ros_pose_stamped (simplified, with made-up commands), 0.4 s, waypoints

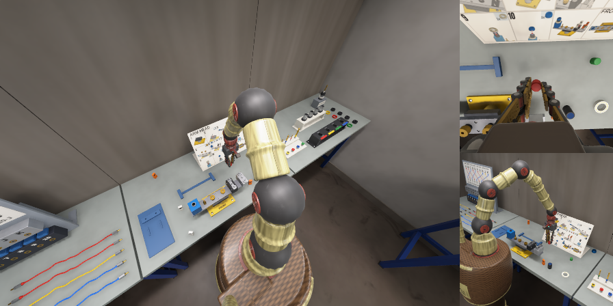R 536 -184 976, 1 -1 -100, 1 -100 1, 22. Base. Camera 42 147 1823, 52 -34 -78, -55 -84 0
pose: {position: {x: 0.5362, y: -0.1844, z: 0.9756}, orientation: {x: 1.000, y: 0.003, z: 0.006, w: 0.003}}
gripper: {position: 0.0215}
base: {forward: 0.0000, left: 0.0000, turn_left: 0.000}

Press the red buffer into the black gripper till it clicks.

pose: {position: {x: 0.4310, y: -0.1219, z: 1.0488}, orientation: {x: 1.000, y: 0.003, z: -0.001, w: 0.000}}
gripper: {position: 0.0095}
